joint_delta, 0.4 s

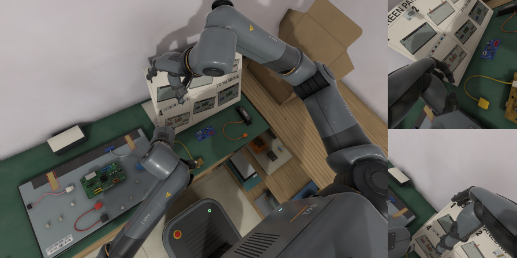R joints 75 45 -45 96 -120 87 -135, 570 1 275, 0 0 -100, 97 25 0, 96, tips 17 -13 122, 29 106 123, 6 107 125, -18 107 121. L joints 23 44 -46 131 28 -73 34, 475 41 71, 2 -3 -100, -81 58 -3, 8, tips 17 -29 107, 25 -64 109, 6 -44 75, -13 -40 67. Torso joints 615. Base. Camera 280 197 733, 27 -37 -89, -54 -82 18

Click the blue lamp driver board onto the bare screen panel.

R500500500500500500500500 L589424432420574547386499t500501500i500500500m500500500r500500499
